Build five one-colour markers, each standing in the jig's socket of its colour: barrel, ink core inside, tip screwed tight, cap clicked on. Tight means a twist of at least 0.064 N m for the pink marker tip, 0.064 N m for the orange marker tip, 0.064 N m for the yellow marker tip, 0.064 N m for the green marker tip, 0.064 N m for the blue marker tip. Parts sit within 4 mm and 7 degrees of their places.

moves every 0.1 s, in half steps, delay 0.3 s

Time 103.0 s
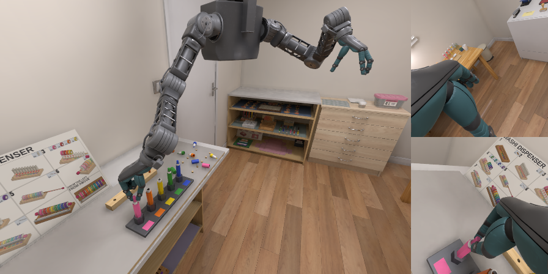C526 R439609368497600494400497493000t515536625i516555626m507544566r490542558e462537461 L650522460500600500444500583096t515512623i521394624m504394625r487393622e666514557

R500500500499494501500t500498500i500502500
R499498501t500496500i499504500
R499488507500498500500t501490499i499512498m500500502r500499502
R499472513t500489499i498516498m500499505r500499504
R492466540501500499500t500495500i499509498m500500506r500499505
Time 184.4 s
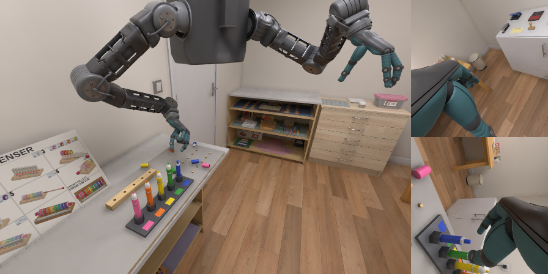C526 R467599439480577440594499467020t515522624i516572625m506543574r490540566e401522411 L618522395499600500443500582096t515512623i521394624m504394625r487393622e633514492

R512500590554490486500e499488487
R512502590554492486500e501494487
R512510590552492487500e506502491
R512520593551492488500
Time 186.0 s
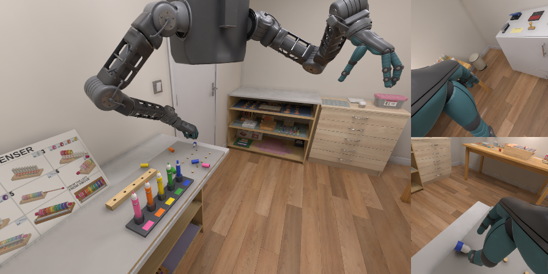C526 R476621503507591541599500483020t515522624i516572625m506543574r490540566e410534417 L618522395500600500443500582096t515512623i521394624m504394625r487393622e633514493

R500502500
R503508508
R509518520500498500500
R513530532497496500500
R516538538497496500500
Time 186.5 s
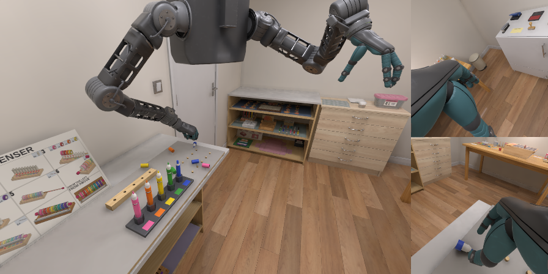C526 R476621503507591540599500483020t515522624i516572625m506543574r490540566e410535417 L618522395500600500443500582096t515512623i521394624m504394625r487393622e633514493

R513542535
R510542524499498501500e528528522
R504536510
R503526503
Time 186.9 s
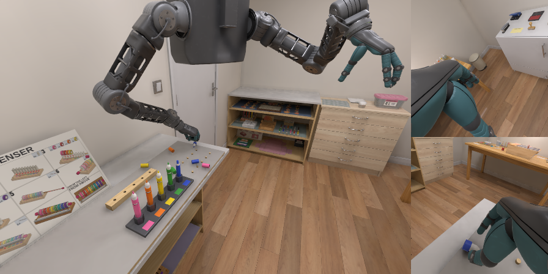C526 R479627509506592539599500485020t515522624i516572625m506543574r490540566e415541424 L618522395500600500443500582096t515512623i521394624m504394625r487393622e633514493

hold
R500504500
hold
hold
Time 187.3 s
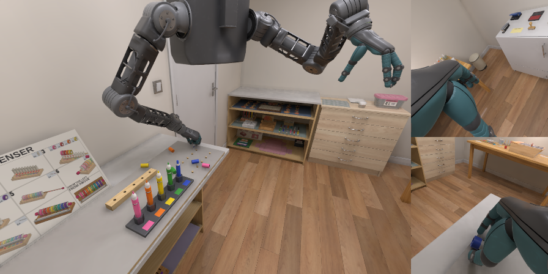C526 R479634512505592539599500486020t515522624i516572625m506543574r490540566e418544426 L618522395500600500443500582096t515512623i521394624m504394625r487393622e633514492

hold
R500502500
hold
R500504500
R500504500
R500500500
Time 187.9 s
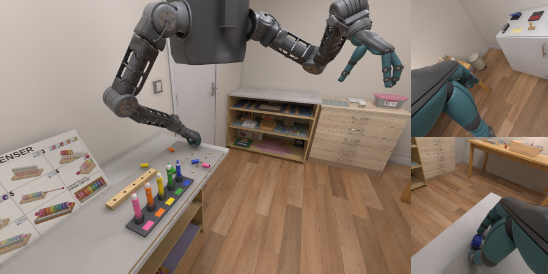C526 R480635511505592539599500486020t515522624i516572625m506543574r490540566e418544426 L618522395500600500443500583096t515512623i521394624m504394625r487393622e633514492

Rt500504500i500496500m500500499
Rt500508499i500491499m500500497r500500497
Rt500510498i501490498
Rm500500497r500500497
Rm500500497r500500497
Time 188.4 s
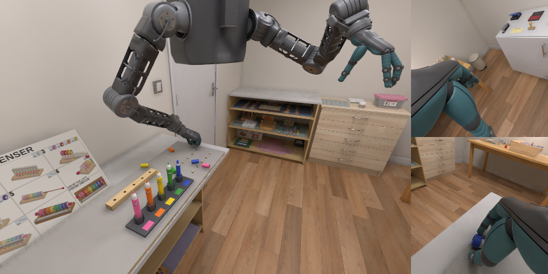C526 R480635512505592539599500486018t516524624i516570625m506543574r490540566e418544426 L618522395500600500443500582096t515512623i521394624m504394625r487393622e633514492

Rt500502500i500498500m500500497
R499498501t500500501i499500501m500500497r500500497
R499496501501498499500i499499500m500500497r500501498
Rt500503500i500497499m500501498
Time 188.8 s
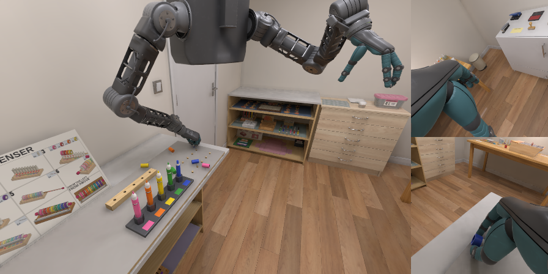C526 R480635512505592539599500486008t516530623i516563624m507543569r490540561e418544426 L618522395500600500443500582096t515512623i521394624m504394625r487393622e633514492

R501498499t500504499i500496499r500501499
hold
hold
hold
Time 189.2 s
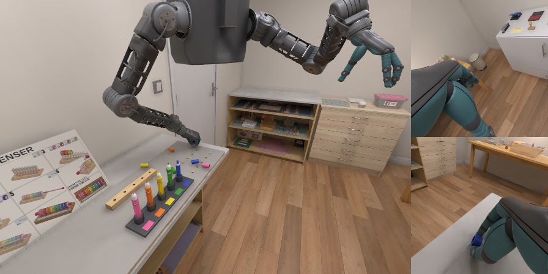C526 R479634512506592539599500487009t515530624i516563624m507544566r490541559e418544425 L618522395500600500443500582096t515512623i521394624m504394625r487393622e633514492

hold
hold
hold
R500486500
R499470499497500500500
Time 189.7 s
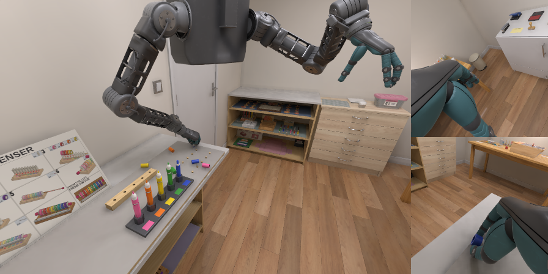C526 R480634512506592540599500487008t515531623i515563625m507544566r490542559e418544425 L618522395500600500443500583096t515512623i521394624m504394625r487393622e633514492

R496450487490500501500
R494436472483502503500
R493436451468502504500
R491448432455502506500i501496499
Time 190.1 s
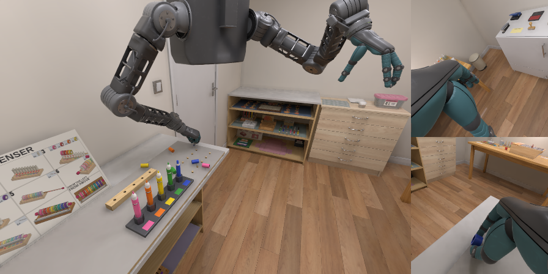C526 R479628511505593537599500487008t515531623i515563625m507544566r490542559e415542424 L618522395500600500443500583096t515512623i521394624m504394625r487393622e633514492

R490460422448502507500t500505499i501494499m500500499
R488468415445502507500t500506499i501493498r500501499
R488472415443502509500t500508498i501492498m500500498r500501498
R488474415443502509500t500509498i501491498m500501498
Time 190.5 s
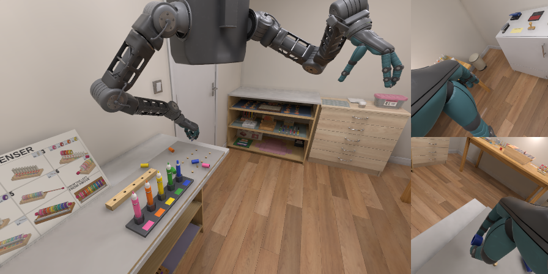C526 R478617497502599510599500486008t515531623i516563625m507544566r490542559e409536422 L618522395499600500443500583096t515512623i521394624m504394625r487393622e633514492

R490476414443502509500t501510497i501490497e496498501
R488476412443502509500
R488478412443502509500t502512497i502489497r500501499
R487478414445502510500m500500499
